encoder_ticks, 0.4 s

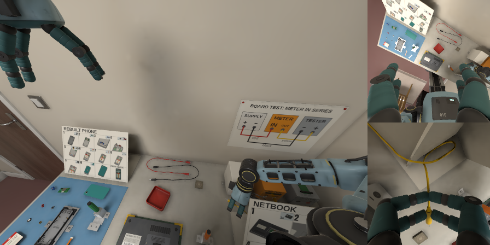R joints 59 89 -100 126 78 -62 -83, 245 -317 908, -21 14 -97, -49 84 23, 0, tips 19 -5 107, 19 6 107, -19 10 108, -19 -10 107. L joints 146 8 -123 45 -36 115 -57, 471 120 1464, 0 0 -100, 0 -100 0, 112, tips 19 66 131, 19 -66 131, -19 -66 131, -19 66 131. Torso joints 828. Base. Camera 134 -31 1542, 75 -27 -61, -34 -94 0
2716,3057,906,3486,2933,1344,1106,0,19,-5,107,19,6,107,-19,10,108,-19,-10,107,3706,2140,650,2561,1633,3361,1397,112,19,66,131,19,-66,131,-19,-66,131,-19,66,131,828,0,0,2048

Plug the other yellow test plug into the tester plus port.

2715,3209,932,3419,3098,1284,842,0,19,2,102,19,-5,98,-19,-2,99,-19,2,98,3705,2140,649,2560,1633,3361,1397,112,19,66,131,19,-66,131,-19,-66,131,-19,66,131,828,0,0,2048
